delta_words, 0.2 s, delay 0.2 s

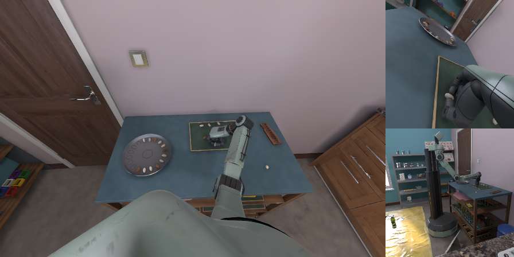R 144 778 525, 0 100 1, -93 0 37, 2, tips 22 40 128, 25 69 130, 8 53 89, -13 49 79. Base. Camera 1602, 0 76 65, 100 0 0

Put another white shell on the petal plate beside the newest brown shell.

R up 14 tipaway 0 close 2t501503499i500497499m500499493r500500495 B500500500
